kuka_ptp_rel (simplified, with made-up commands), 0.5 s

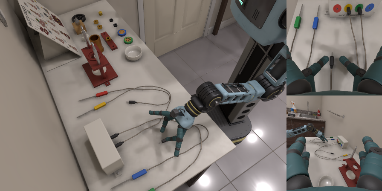R joints 44 38 -3 75 121 -92 18, 542 -239 348, 13 99 -7, 97 -11 20, 112, tips 19 -66 131, 19 66 131, -19 66 131, -19 -66 131. L joints -1 0 8 117 -5 -65 97, 542 319 64, 75 19 -64, 25 -97 0, 112, tips 19 92 115, 19 -92 115, -19 -20 131, -19 20 131. Torso joints 735. Base. Camera 647 591 757, -8 -55 -83, -97 22 -5

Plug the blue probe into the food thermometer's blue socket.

R: PTP_REL {A1 -0.04, A2 0.01, A3 0.02, A4 0.08, A5 0.01, A6 0.03, A7 0.03}
L: PTP_REL {A1 -1.44, A2 0.04, A3 0.43, A4 -0.10, A5 0.71, A6 1.51, A7 -0.46}
